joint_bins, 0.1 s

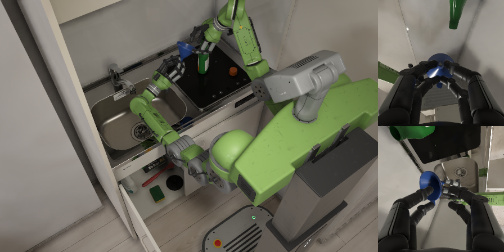R joints -6 28 79 38 137 149 -25, 631 -70 1032, 46 33 -83, -87 37 -34, 29, tips 19 -22 147, 18 23 147, -18 23 146, -18 -22 146. L joints 2 39 9 46 143 -97 -148, 684 -11 939, 16 -90 41, 99 15 -6, 8, tips 19 11 146, 18 -13 146, -18 -7 146, -18 4 146. Torso joints 635. Camera -276 593 2004, 49 -33 -81, -57 -82 -1

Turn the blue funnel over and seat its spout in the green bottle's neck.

127 129 125 129 127 127 133 61 128 128 128 128 128 128 128 128 128 128 128 128 128 128 128 128 128 128 128 0 128 128 128 128 128 128 128 128 128 128 128 128 128
